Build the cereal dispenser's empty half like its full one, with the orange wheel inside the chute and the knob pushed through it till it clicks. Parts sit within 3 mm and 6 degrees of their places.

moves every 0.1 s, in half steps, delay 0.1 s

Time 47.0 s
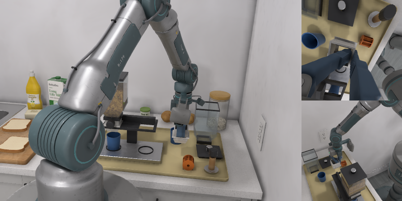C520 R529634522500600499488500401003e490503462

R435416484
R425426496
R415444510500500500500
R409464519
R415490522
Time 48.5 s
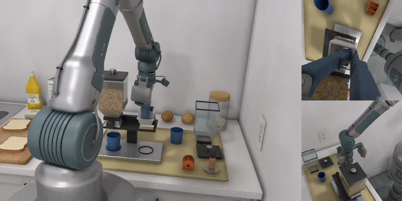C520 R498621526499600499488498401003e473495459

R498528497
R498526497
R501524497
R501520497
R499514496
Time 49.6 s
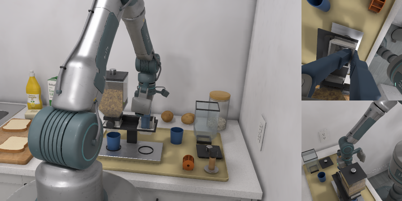C520 R498631527499600498488498401003e475499464

hold
hold
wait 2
R498496497
R498492494
R497476492
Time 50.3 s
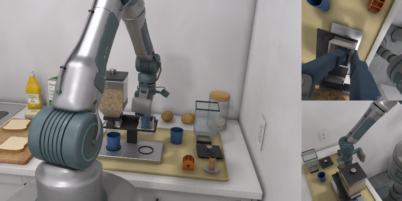C520 R498631526499600498488498401012e475499464

R498454494
R516444491
R547450480
R576476470500500500540
R590510462502500499540
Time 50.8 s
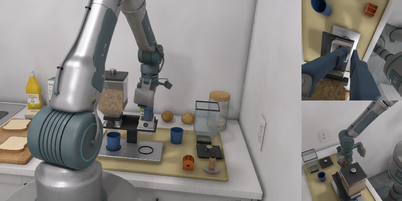C520 R504621523499600499488499401012e478495457

R587542457501500497540
R575564454501500497540
R571568451502500499529
R575562446
R576552448
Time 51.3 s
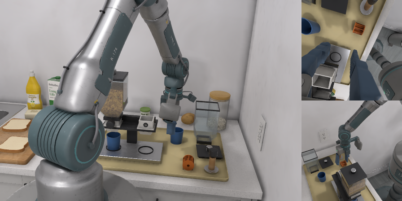C520 R526634512499600500488500401060e492501458

R568544458501500497500
R551536472
R528532484
R512522492
hold
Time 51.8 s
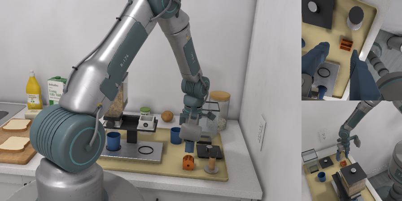C520 R539645504499600500488500401060e500506458

hold
hold
R495512496
R495530496
R495536496
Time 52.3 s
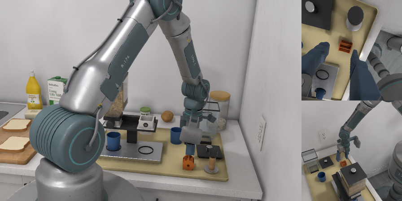C520 R539648504500600500488500401060e502508460

R496532498
R499524498
R499518498500500500478
R500508500
R498502501
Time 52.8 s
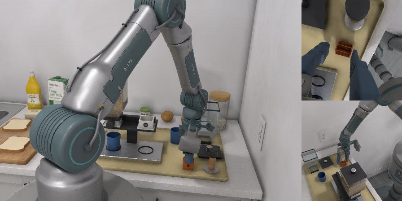C520 R539656504500600500488500401060e504512463

R498498501
hold
hold
R499496498500502500492
hold
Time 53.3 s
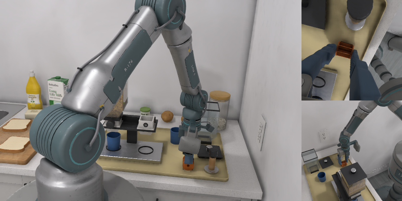C520 R539656504500600500488500401043e504513463

R498498497500500500500
hold
hold
R499478498
R494456499
R479432505
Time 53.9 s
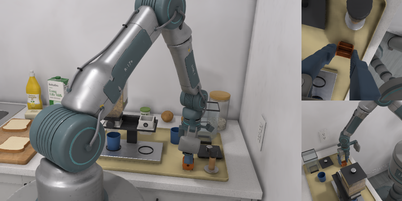C520 R539654505500600499488499401043e502510462

R461418514
R447410522
R440408526
R444406531
R448406533501498502500
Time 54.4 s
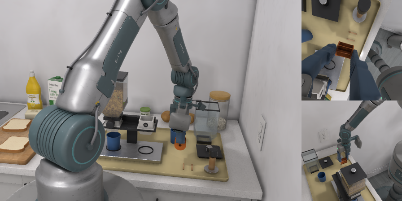C520 R527632510500600499488499401043e488497455

R448408538
R443414541
R430432546
R416454543
R414480537
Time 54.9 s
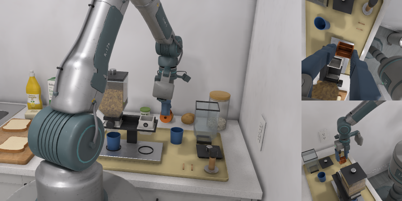C520 R512611522500600500488500401043e476491452

R424502528
R451516517
R476520507
R490514500
hold
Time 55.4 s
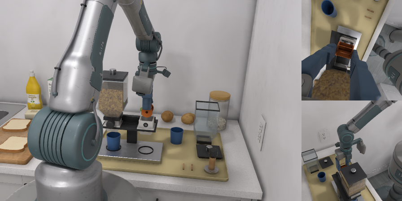C520 R498613528500600499489499401043e472493456

hold
hold
R499502498496498501500
R499510498493498500500
R499522498493500500500
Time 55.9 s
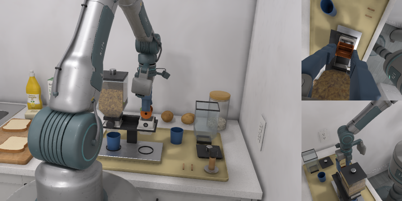C520 R498614528499600498489498401043e473494457

R499530498
R501530497
R499528496
R499522496
R498516497
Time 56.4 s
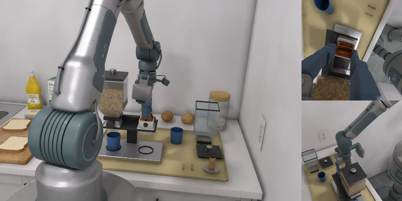C520 R498622528499600495489495401043e474497462

hold
hold
hold
R499498498500500500511
hold
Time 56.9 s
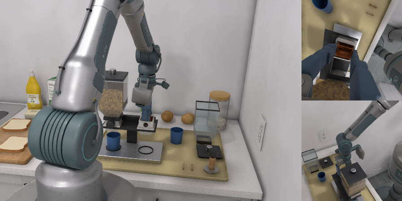C520 R498624528499600495489495401043e474497462

hold
hold
hold
hold
R499494496
R499492491
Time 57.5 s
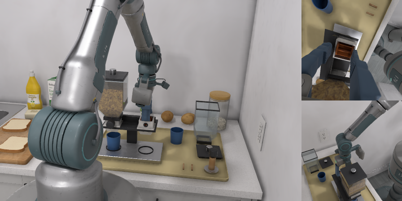C520 R498624528499600495489495401054e474497462

R500482490501506502500
R503466491500518507500
R519462485497538514500
R538474474495560521500
R549490469493574525500
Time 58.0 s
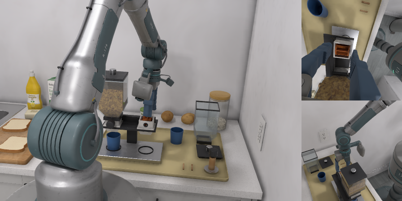C520 R501618525492600495470493405054e476496459

R551500468494578526500
R549506469492576527500
R547508470491576526500
R545510474489576527496
R543512475489576527500
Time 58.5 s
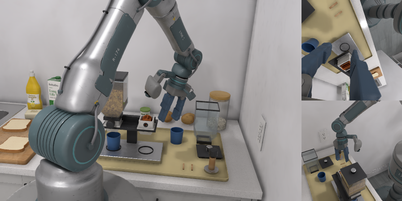C520 R515620517465593505416471454054e493499455

R541514475488576528500
R540514477486576529500
R537514480486574529500
R536514482487574531500
R535514483487574531500
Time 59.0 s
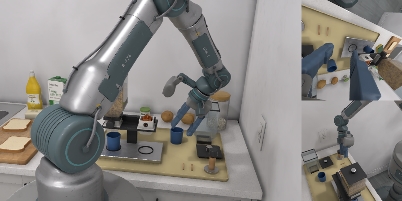C520 R526624512450583524419445521050e506505451

R535516483485572532500
R533516485487572533500
R533514487488572535500
R530514487488572535500
R528514488488570535500
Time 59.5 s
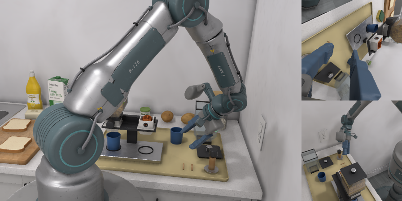C520 R535629509449571549471433568050e516509444

R528510488489570537500
R530508487490570538500
R532506483493570539500
R534504482494568541500
R534500479494568541500
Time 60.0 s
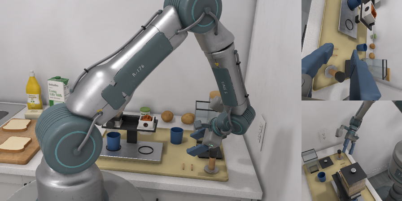C520 R544631506465560572542442570050e522511438

R537500477494568541500
R541498475497566541500
R543498475499566542500
R548500474502566542500
R550502473504566541500
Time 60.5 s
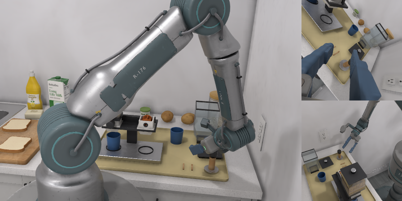C520 R554632501489554584589467533050e524510432

R549506476504562538500
R543508485505554533500
R533512495505544525500
R520512501504530519500
R507508503502518511500
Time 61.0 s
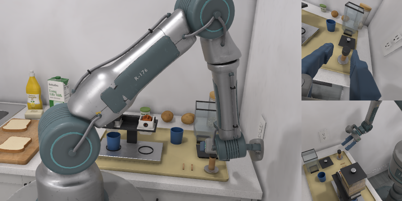C520 R565635497515550585599499483050e527512431

hold
R497498499
R499496498
hold
R498504504
R496518515
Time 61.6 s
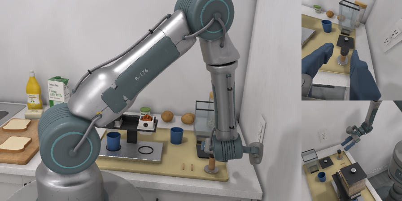C520 R566635497518550585598500480050e527513432

R496528527
R501530533
R503528532
R503520529
R501514523
